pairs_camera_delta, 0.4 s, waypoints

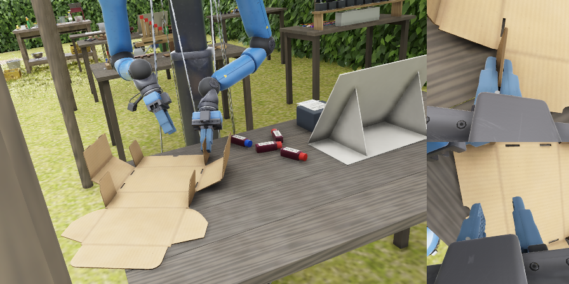R -144 -42 1234, 45 89 -11, -17 -4 -99, 36. L -24 20 1227, -4 93 -37, -98 3 19, 6. Base. Camera 536, -11 -92 -39

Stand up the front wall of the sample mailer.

R: position x=+0 y=+0 z=+0 rotation rx=+0.3 ry=+0.3 rz=-0.1 | L: position x=-5 y=-4 z=-27 rotation rx=+25.3 ry=-1.2 rz=-5.2 grip=-6 | base forward=+0 left=+0 turn_left=+0.0
